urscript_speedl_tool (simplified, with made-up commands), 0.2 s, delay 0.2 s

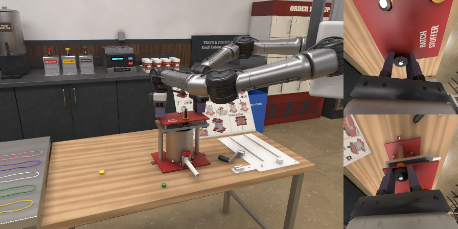R 134 382 1190, 1 100 0, 36 0 -93, 32. L -47 384 1123, 0 100 0, -3 0 -100, 32. Base. Camera 631, 0 33 95, 100 -1 0

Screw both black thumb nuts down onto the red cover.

right: speedl(in_tool([0.004, 0.001, 0.000, 0.02, 0.01, 1.59]), a=5)
right: rq_move(252)
left: speedl(in_tool([0.000, 0.000, 0.000, 0.01, -0.04, 1.59]), a=5)
left: rq_move(252)
set_base([0.000, 0.000, 0.00])
